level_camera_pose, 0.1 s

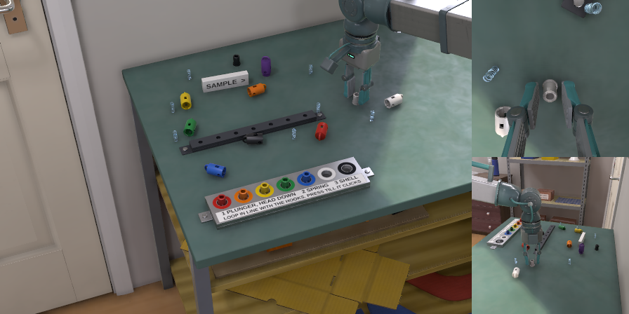R 207 1031 1332, 0 100 1, -70 0 71, 25. Base. Camera 1059, -3 67 74, 100 5 0
R552758583500600501430500571025 B500500500

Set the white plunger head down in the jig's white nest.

R552758583500600501430500571010
